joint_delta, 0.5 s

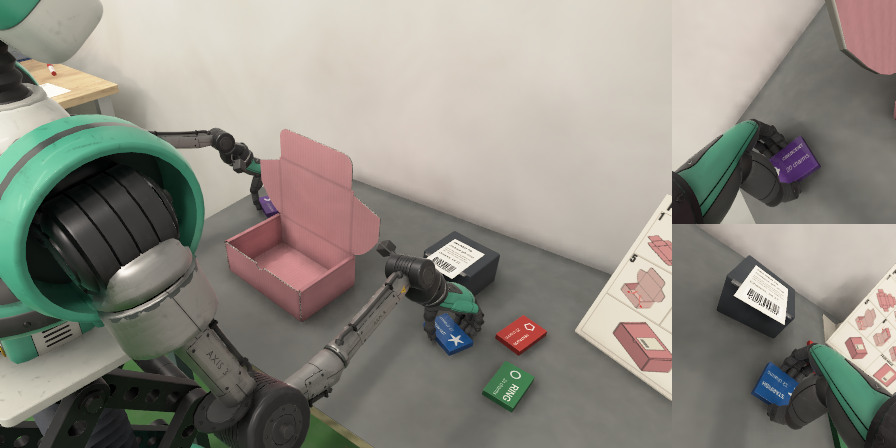R joints 12 20 -4 91 3 -63 26, 533 -328 797, 3 -3 -100, 94 -33 3, 50, tips 15 15 125, 21 80 125, 4 80 126, -12 79 122, -28 76 109. L joints 46 39 -52 64 66 -41 -13, 606 263 795, 1 -2 -100, -91 42 -2, 50, tips 15 -13 124, 21 -78 125, 4 -78 125, -12 -77 122, -28 -75 109. Torso joints 314. Base. Camera -119 -643 1510, 61 56 -56, 68 -73 0

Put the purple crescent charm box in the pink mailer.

R502522510585542421468485t498521496i500490499m500493499r500498500l500501500 L497499500497502506496485t501478497i500511498m500506499r500503500l500501500 B500500500
